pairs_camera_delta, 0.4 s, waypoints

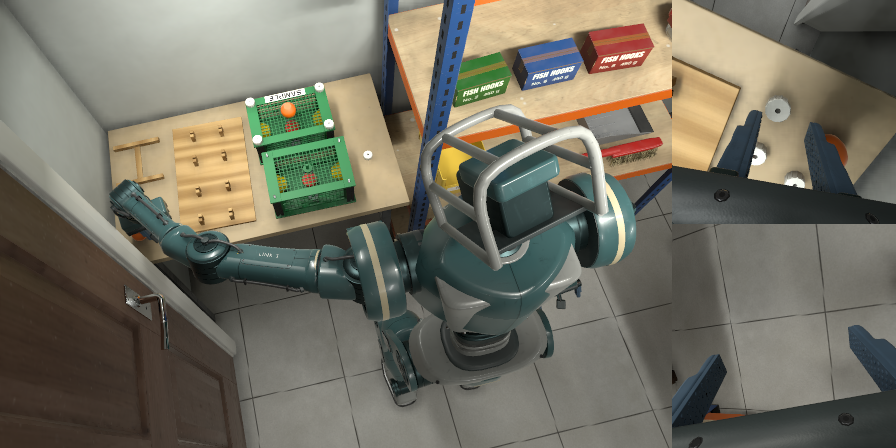R 682 233 1786, 36 56 75, -91 38 16, 110. L -458 18 1497, 5 38 92, -92 38 -11, 40. Base. Camera 2205, -5 -39 -92

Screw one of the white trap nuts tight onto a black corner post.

R: position x=+0 y=+0 z=+0 | L: position x=+8 y=+12 z=+28 rotation rx=+0.4 ry=+0.2 rz=-0.1
